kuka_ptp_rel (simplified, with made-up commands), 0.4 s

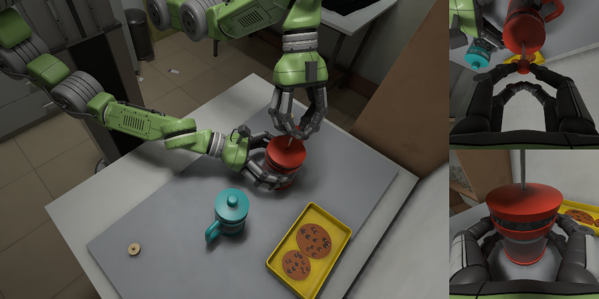R joints -19 -7 60 46 46 -33 60, 695 91 69, 78 58 -25, 60 -80 0, 80, tips 18 -48 147, 18 48 147, -18 48 146, -18 -48 147. L joints -5 30 62 36 57 -122 -70, 708 86 210, 46 -29 -84, 54 84 1, 14, tips 18 14 146, 18 -16 146, -18 -4 145, -18 4 145. Torso joints 677. Base. Camera 825 -265 600, -39 44 -81, 71 70 4

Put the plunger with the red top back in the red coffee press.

R: GRIP(65.3)
R: SET_thumb({thumb_x 0.0, thumb_y 3.2, thumb_z -0.2})
R: SET_index({index_x 0.0, index_y -4.6, index_z -1.4})
R: SET_middle({middle_x 0.0, middle_y -4.0, middle_z -1.5})
R: SET_ring({ring_x 0.0, ring_y 3.6, ring_z -1.5})
L: PTP_REL {A1 0.03, A2 -3.49, A3 -1.48, A4 2.60, A5 -2.05, A6 3.49, A7 -2.61}
L: GRIP(0.4)
